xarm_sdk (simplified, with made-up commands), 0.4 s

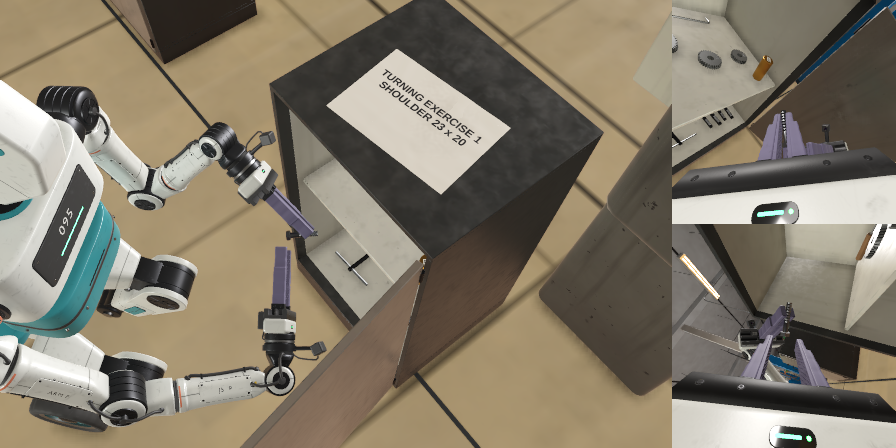R 484 124 655, -15 94 30, 2 31 -95, 42. L 523 179 678, 76 -38 -52, 10 -74 67, 8. Camera 717 -433 1878, -10 47 -88, 98 19 -1
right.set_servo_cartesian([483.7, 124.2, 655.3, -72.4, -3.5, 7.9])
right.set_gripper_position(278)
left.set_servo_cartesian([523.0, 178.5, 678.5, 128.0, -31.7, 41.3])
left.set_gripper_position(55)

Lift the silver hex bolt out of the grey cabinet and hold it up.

right.set_servo_cartesian([477.9, 157.2, 666.0, -73.2, -3.5, 8.0])
right.set_gripper_position(225)
left.set_servo_cartesian([522.9, 178.6, 678.6, 128.0, -31.7, 41.3])
left.set_gripper_position(2)
